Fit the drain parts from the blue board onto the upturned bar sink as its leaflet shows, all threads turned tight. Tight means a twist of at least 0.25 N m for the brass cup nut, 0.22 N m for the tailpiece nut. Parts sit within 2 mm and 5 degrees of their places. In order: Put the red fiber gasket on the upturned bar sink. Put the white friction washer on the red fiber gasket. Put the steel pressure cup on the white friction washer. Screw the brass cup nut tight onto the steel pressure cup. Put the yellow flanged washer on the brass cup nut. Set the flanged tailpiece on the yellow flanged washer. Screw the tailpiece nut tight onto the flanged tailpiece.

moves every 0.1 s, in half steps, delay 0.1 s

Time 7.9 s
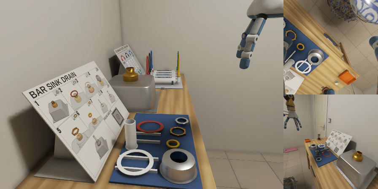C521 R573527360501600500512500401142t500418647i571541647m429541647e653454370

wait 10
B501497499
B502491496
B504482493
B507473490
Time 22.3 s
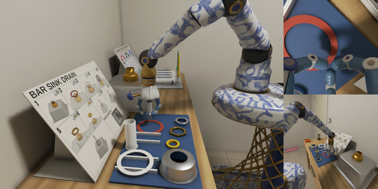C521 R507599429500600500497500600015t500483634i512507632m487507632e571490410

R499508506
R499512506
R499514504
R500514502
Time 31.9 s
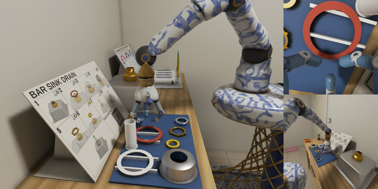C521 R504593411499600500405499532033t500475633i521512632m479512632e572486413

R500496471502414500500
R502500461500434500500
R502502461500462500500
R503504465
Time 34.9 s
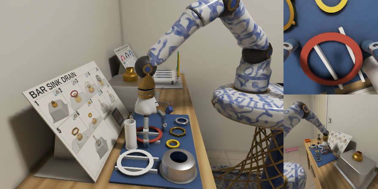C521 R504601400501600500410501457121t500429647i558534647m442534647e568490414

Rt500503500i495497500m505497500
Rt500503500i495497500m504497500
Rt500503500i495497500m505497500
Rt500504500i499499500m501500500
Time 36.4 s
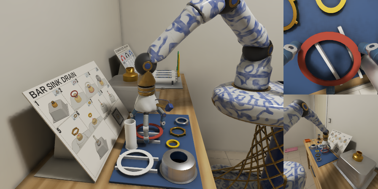C521 R504597400500600500410500457108t500435647i552530646m448530646e568488414

R500460500e500458500
R500472500e500470500
Re500488500
hold
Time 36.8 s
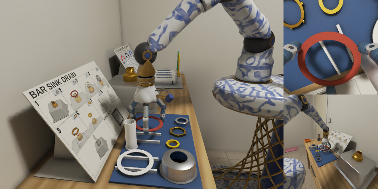C521 R504590400500600500410500457108t500435647i552530646m448530646e568479414

hold
hold
hold
R500476502
R500452502500498502500
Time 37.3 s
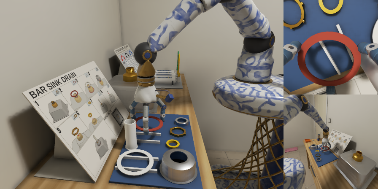C521 R504590400500600500410500457108t500435647i552530646m448530646e568479414

R500434502500494502500
R499428506500488500500
R495430525500478498500
R489438549500472498500
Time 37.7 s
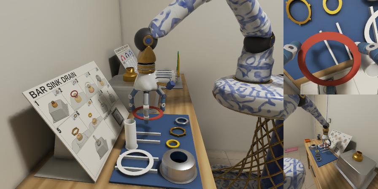C521 R504577401499600500412499453108t500435647i552530646m448530646e572472416

R482444575500462500500
R478446596500452500500
R475448611502442500500e496478560
R474452617502436500500e493484558
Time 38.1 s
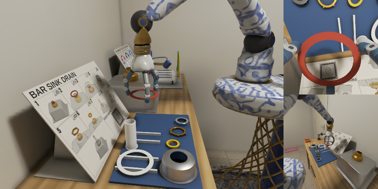C521 R501564416500600499429499430108t500435647i552530646m448530646e573465428

R473456620500432500500
R472460624500430500500
R472464624502430502500
R473466622502430502500
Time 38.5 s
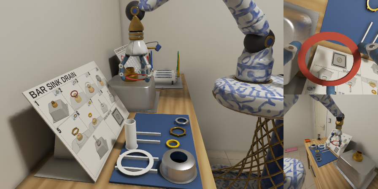C521 R495555442500600499472499404108t500435647i552530646m448530646e571463442

R473470622502432500500
R472474626502434500500
R473482622500440502500t500503500m504497501
R476486613500448502500
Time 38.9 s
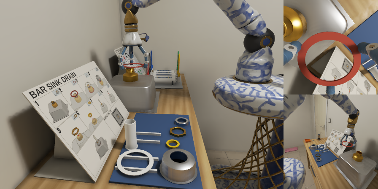C521 R490548469501600500523500403108t500435647i552530646m448530646e567465456

R479494600502458502500
R482504581500468502500
R487514556500478502500
R493520534502486502500e488518511
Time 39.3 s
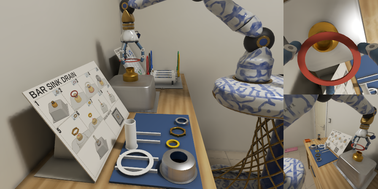C521 R485547490500600499553499415108t500435647i552530646m447529647e562473469

R497514515
hold
R500500500500500500500i496497501m505498500
hold
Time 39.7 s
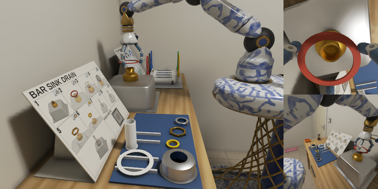C521 R484550495500600500558500419108t500435647i552530646m447529647e561475470

hold
R502514500
R504530499
R504542499
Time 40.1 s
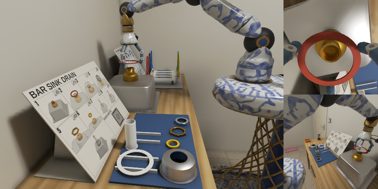C521 R484551495500600500558500419108t500435647i553529647m448529647e560475471

R504548499
R502552500
R500550500
R500540500
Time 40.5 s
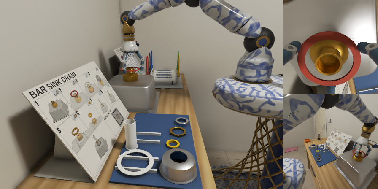C521 R485561495500600500558500419108t500435647i553529647m448529647e559477471

R500534500
R500526500
R500522500
R502518500
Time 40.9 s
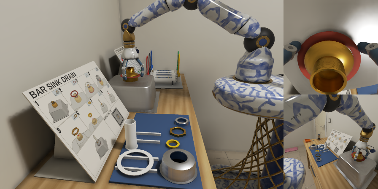C521 R485569495500600500558500419108t500435647i553529647m448529647e558480471

R500514500t500502500i496498500m502499500
Rt500501500i499499500m501500500
Rt500499500i501500500m499500500
Rt500499500i501501500m499501500
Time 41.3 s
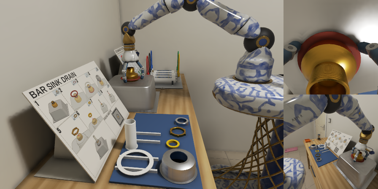C521 R485572495500600500558500419110t500434647i553530647m447530647e557481472

Rt500498500i502501500m498501500
Rt500497500i503502500m498501500
Rt500496500i505503500m495503500
Rt500499500i505504500
Rt500501500
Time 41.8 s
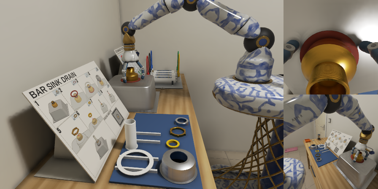C521 R485572495500600500558500419117t500430647i557532647m444532647e557481472

Ri501501500
hold
Rm500501500
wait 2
R502476500500502500500t500499500i501501500m498501500
R502450498500506500500
R500430492500510500500
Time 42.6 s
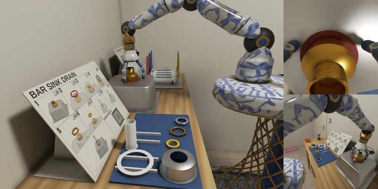C521 R485570495500600500558500418120t500432647i559534647m442534647e557480472

R500416482500512500500
R503412463500516498500
R507416442500518498500
R506432419500522500500
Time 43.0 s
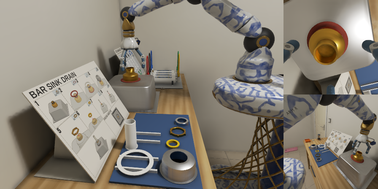C521 R485553490500600500550500413122t500431647i560535647m440534647e561474468

R509450400500524500500e519468443
R511474384498526498500e516476438
R511492373498528498500
R511508371500530498500
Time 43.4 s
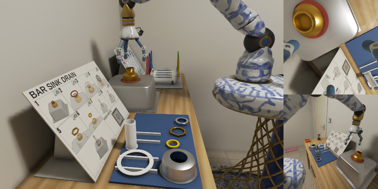C521 R487542470499600500533500406122t500431647i560535647m440534647e566466457

R511522371500530498500
R509532374498532498500
R510538376498532500500
R510544378500532500500
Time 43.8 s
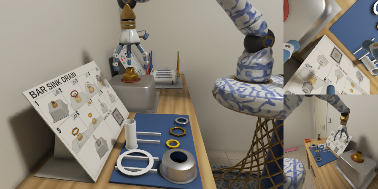C521 R489546442500600500510500401122t500431647i560535647m440534647e568465444

R511550380500532500500
R511554382498532500500
R511558384498532500500
R510560386498530500500e491542433
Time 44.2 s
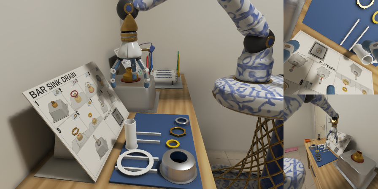C521 R491557415500600500486500401122t500431647i560535647m440534647e566470431

R510564386498530500500
R510568388498528500500
R509572392498526500500
R508572398498524500500
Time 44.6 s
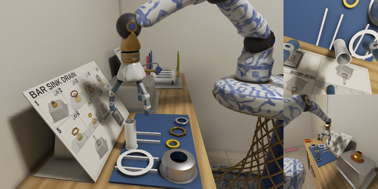C521 R493571391500600500464500407122t500431647i560535647m440534647e564481417

R510572406498522500500
R509566421498518500500
R506556438498514502500
R501542455498508502500
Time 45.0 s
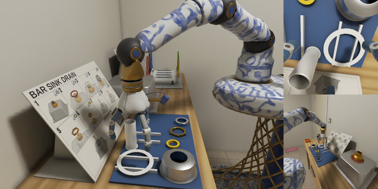C521 R494586370501600500449501414122t500431647i560535647m440534647e562497406

R502530469498504500500
R501516485
hold
hold
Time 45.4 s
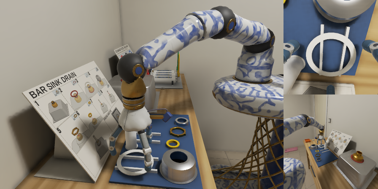C521 R495593363500600500445500416122t500431647i560535647m440534647e561506403

hold
R498500500
hold
R496506501500498500500
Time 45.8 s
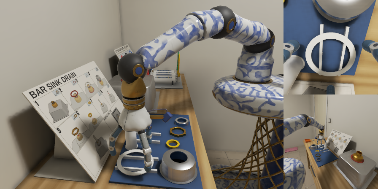C521 R495593363500600500445500416122t500431647i560535647m440534647e561506403

R490518502500494500500
R490528502500492500500
R494528501
R500522500t500506500i496498500m504498500
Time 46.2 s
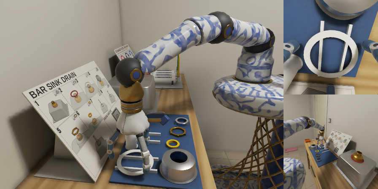C521 R493597363500600500448500414122t500431647i560535647m440534647e560511403

R502518500
R500512500i496498500m504498500
Ri496498500m504498500
Ri496498500m504498500
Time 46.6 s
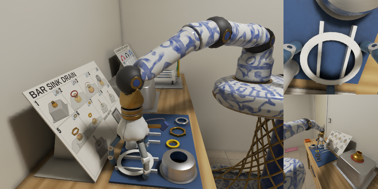C521 R493601363500600500449500414114t500436647i556533647m444533647e559513403

Rt500501500i496498500m504498500
Rt500503500i496497500m504498500
Rt500499500i499499500m502499500
Rt500502500i496497500m505497500
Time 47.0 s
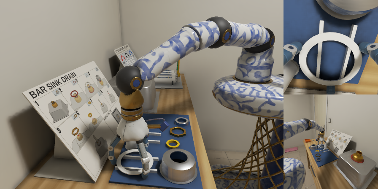C521 R493601363500600500449500414109t500437647i554531647m446531647e559513403

hold
Rt500505500i494497500
R500486500500498500500
R500464500500496500500
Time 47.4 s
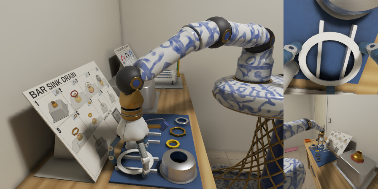C521 R493601363500600500449500414108t500437647i553530646m447530646e559513403

R502440500500492500500
R502418500502488500500
R500396502502484500500
R499380506500480500500
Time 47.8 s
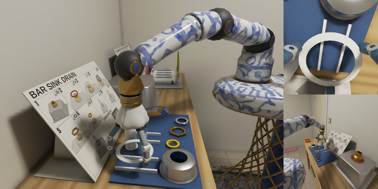C521 R493589363500600500454500411107t500437647i553531646m447530646e560506404

R498374513500476500500
R500374520500474500500
R499388537502474500500
R497410556502474500500
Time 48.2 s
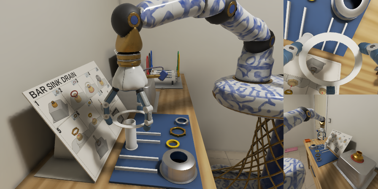C521 R493562365499600499470499405107t500437647i553531646m447530646e563493407

R493434577502474498500e512442538
R492452604502472498500e516434548
R491468620500470500500e516434558
R489482631500468500500
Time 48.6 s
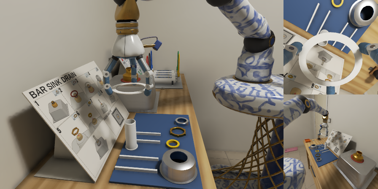C521 R492547382500600500490500401107t500437647i553531646m447530646e565480416

R490490635502466500500
R490494635502466500500
R490496635502466500500
R490498635502466500500
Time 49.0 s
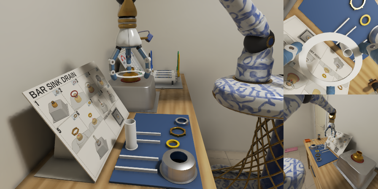C521 R490544410500600499515499401107t500437647i553531646m447530646e568469431

R490500635502466500500i496496501m505497501
R490500635502466502500
R490500635502466500500e494496554
R490500633502468500500e490504553
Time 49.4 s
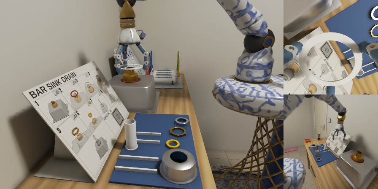C521 R488544440500600500540500408107t500437647i553530647m448530647e568465445

R490500633500470500500e489510557
R490500635500472500500
R489502631502474502500
R492506622502478502500
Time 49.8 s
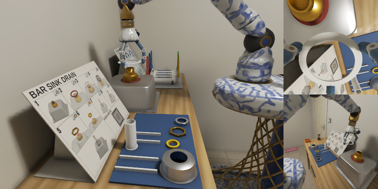C521 R486544469500600499560499420107t500437646i554530647m448530647e565467457

R494510603500482502500
R494516583500486500500
R495524558502490500500
R498532529502494502500
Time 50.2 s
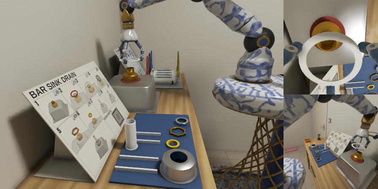C521 R485546491500600499571499430107t500437646i554530647m448530647e562473469

R500528510500496502500
Ri494498500m504498500
hold
hold
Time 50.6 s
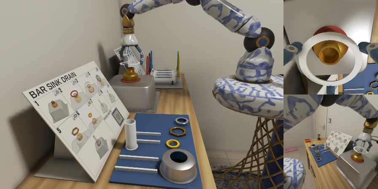C521 R485552496500600499574500432107t500437646i553530647m448530647e561475471

R500512500
R498528500
R498540500
R500546498
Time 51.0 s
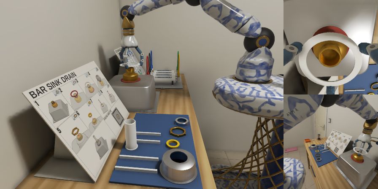C521 R484555496500600500574500432107t500437646i553531646m447530647e560476471

R500544500
R500542500i496496501
R500538500
R500530500
